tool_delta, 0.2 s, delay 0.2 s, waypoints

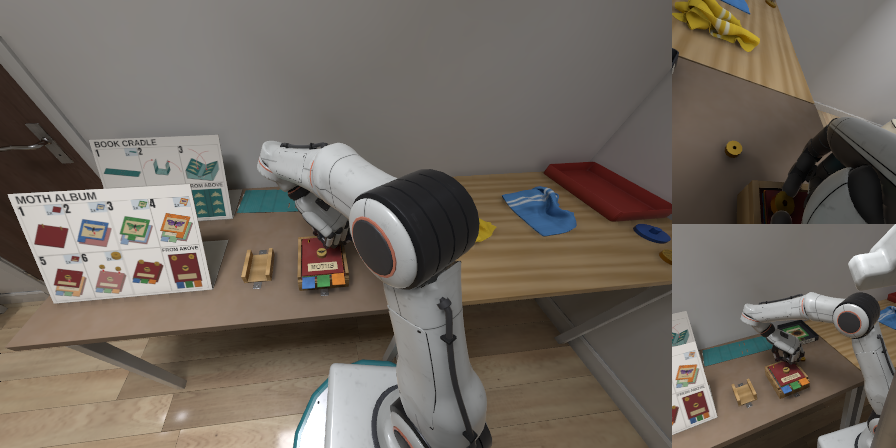R -11 534 466, 0 100 2, 91 1 -41, 6, tips 24 47 154, 25 88 156, 9 61 94, -14 58 84, -30 58 76. Base. Camera 594, 0 70 71, 100 0 0

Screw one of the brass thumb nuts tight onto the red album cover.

R501497502499500602494t501507497i501493497m500501496r499502496l500501497 B501500500
